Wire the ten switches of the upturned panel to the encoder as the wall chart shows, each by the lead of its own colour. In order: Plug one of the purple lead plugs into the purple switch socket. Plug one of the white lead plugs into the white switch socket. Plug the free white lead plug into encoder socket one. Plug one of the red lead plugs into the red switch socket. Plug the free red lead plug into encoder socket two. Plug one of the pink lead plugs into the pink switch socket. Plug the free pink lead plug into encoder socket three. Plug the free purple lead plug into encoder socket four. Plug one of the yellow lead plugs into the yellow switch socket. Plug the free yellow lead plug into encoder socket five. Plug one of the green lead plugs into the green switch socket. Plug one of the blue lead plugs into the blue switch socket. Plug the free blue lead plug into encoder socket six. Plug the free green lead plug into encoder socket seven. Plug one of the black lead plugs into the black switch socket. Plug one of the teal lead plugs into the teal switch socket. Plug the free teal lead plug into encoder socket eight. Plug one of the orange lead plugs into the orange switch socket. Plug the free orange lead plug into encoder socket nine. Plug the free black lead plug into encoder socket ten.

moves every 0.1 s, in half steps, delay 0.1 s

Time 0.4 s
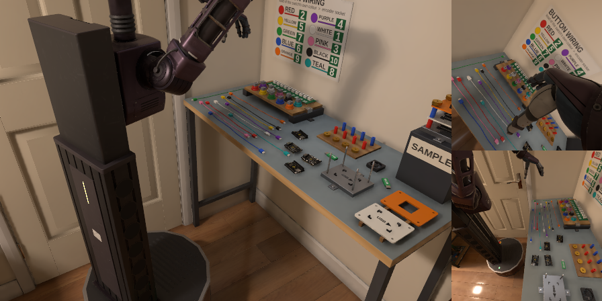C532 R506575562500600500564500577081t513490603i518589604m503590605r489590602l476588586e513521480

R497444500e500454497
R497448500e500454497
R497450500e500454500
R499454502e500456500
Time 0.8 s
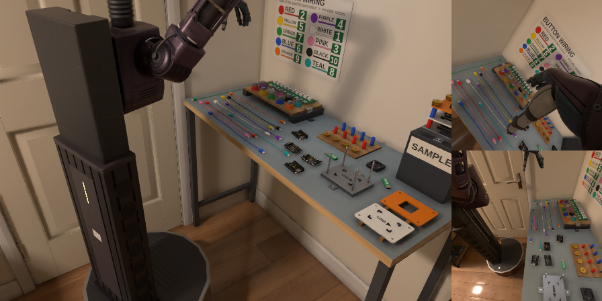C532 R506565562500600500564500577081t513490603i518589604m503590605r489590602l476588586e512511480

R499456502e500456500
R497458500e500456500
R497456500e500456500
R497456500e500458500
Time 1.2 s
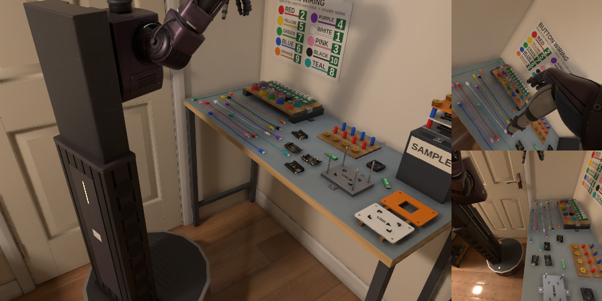C532 R506556562500600500564500577081t513490603i518589604m503590605r489590602l476588586e512502480

R497464500e502460501
R497480500e503468502
hold
hold
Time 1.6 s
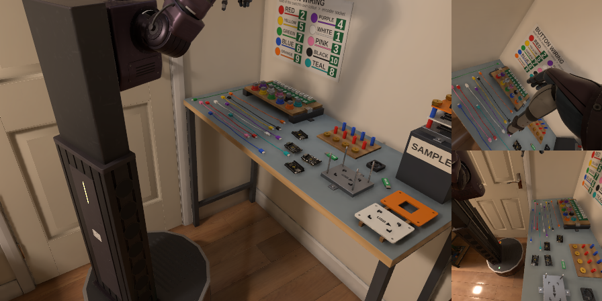C532 R506550562500600500564500577081t513490603i518589604m503590605r489590602l476588586e513494480

hold
hold
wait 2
Ri499500500m500493500r500498500
Ri497500500m500474495r500479500l501492504
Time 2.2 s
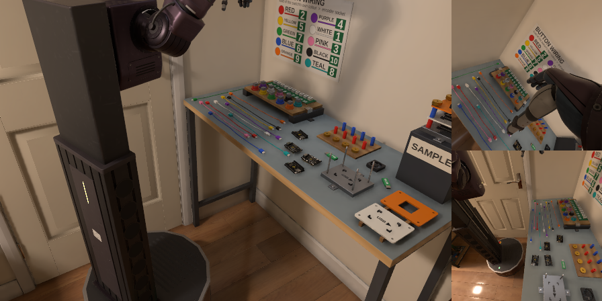C532 R506550562500600500564500577081t513490603i518589604m503590605r489590602l476588586e513494480

R497498500i496500500m501455478r501453487l503466504
Ri496500500m502456461r502449465l506447486
Rm501473463r502466454l505455465
Rm500491478r501489468l503477463
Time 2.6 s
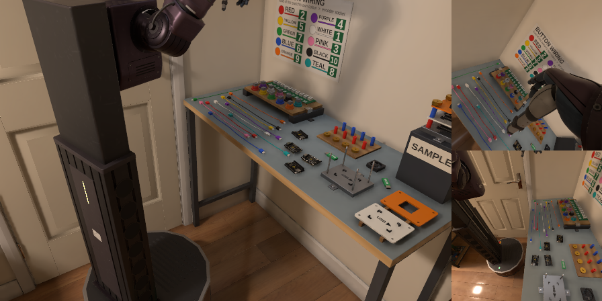C532 R506550562500600500564500577065t513490603i514589604m504546585r490545590l479555590e513494480

Rm501498492r501499485l500497477
Rr500500496l500500493
hold
R496500502r500500499l501500498
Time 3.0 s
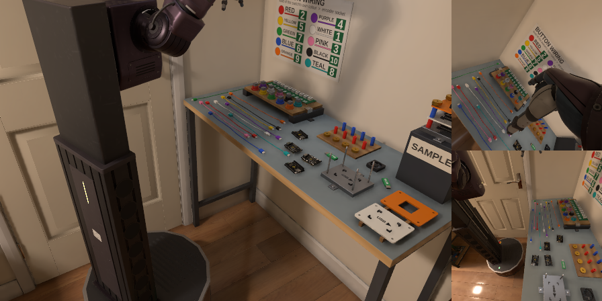C532 R506550562500600500564500577060t513489603i513588604m505536563r492534556l482532553e513494480

R492504504500498500500
R487508508500494503500e509510509
R481510513499492504500l500500499e515516513
R478514517499490504500e519520518
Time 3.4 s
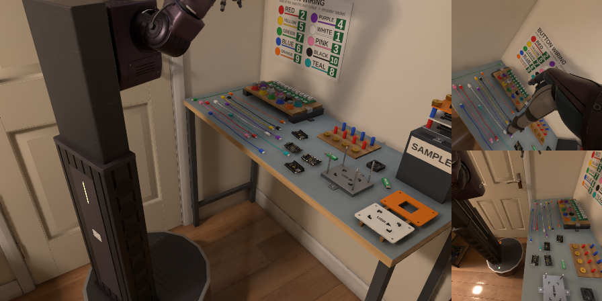C532 R505551563499600500562501578060t513489603i513588604m506536563r492534556l482532551e513494481

R473518520500486507500e524524522
R467520523501484508500e527530524
R461520524502482511500e530536526
R458522524502480514500e531544529
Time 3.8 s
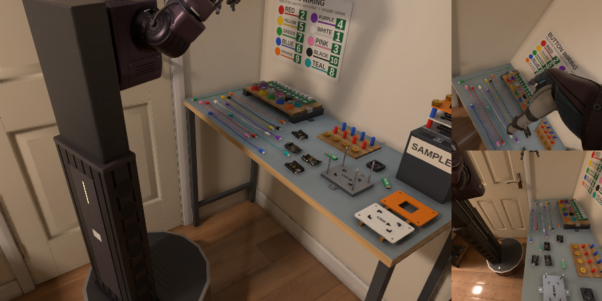C532 R499555567494600500555503584060t513489603i513588604m506536563r492534556l482532551e517499486

R455522525504480515500e535550530
R453522525507480517500e537558531
R453518525508480520500e537566531
R454516524509480521500e536574528
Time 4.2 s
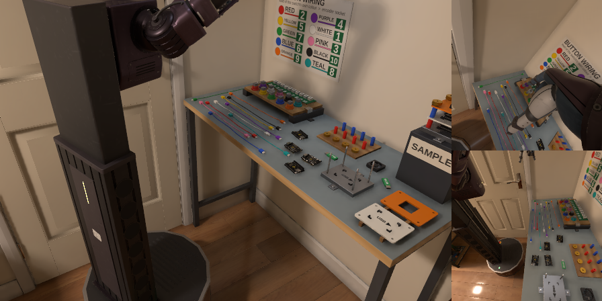C532 R490559572483599501542506591060t513489603i513588604m506536563r492534556l482532551e524509492

R457514523512482525500e536582528
R462510522513484526500e535588523
R471506521515486528500e531594519
R479502519516490529500e529600511
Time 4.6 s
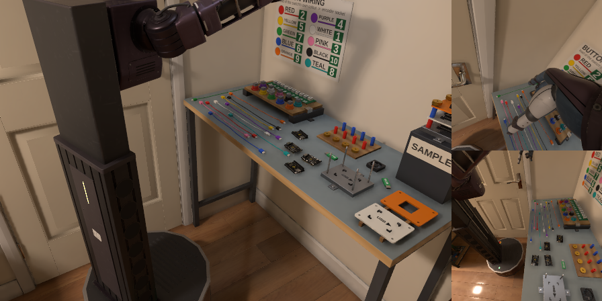C532 R482561577466594506529505595060t513489603i513588604m506536563r492534556l482532551e531524498

R490500517518494530500e523608509
R503500517519498533500e519614501
R517502514520504534500
R534506511520510531500
